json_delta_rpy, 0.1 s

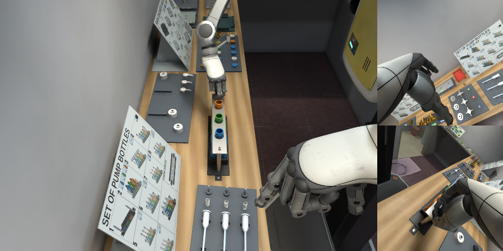R 506 -190 994, -1 -1 -100, -28 96 -1, 18, tips 16 33 134, 26 68 135, 7 67 135, -11 46 60. L 414 537 1389, 0 0 -100, -100 0 0, 74, tips 9 10 133, 16 -112 134, 6 -47 80, -11 -44 72. Base. Camera 550 769 1760, 6 -71 -70, -100 -4 -4

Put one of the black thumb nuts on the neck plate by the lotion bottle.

{"right": {"position": {"x": -0.4, "y": -0.2, "z": -0.4}, "rotation": {"roll": -0.1, "pitch": 0.1, "yaw": -11.4}, "grip": 0.03, "thumb": {"thumb_x": 0.1, "thumb_y": -1.0, "thumb_z": 0.8}}, "left": {"position": {"x": -0.3, "y": -0.2, "z": 0.2}}}
